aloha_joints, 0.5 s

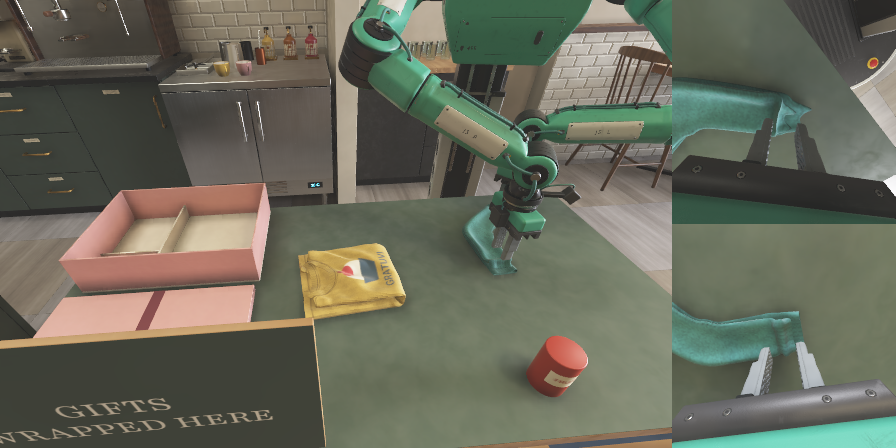R joints 73 10 -111 83 75 -64 -30, 525 25 56, -1 2 -100, 95 33 -1, 30. L joints 51 30 -106 121 42 -81 -26, 292 74 43, 0 0 -100, -80 60 0, 27. Torso joints 734. Base. Camera 1126 -215 541, -77 -18 -61, -22 98 -2
[0.888, 0.521, -1.850, 2.120, 0.731, -1.417, -0.457, 0.25, 1.271, 0.181, -1.944, 1.457, 1.313, -1.112, -0.516, 0.27, 0.734, 0.000, 0.000, 0.000]

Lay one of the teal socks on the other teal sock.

[0.887, 0.521, -1.850, 2.120, 0.731, -1.417, -0.457, 0.25, 1.316, 0.406, -1.888, 1.657, 1.381, -1.042, -0.587, 0.27, 0.734, 0.000, 0.000, 0.000]
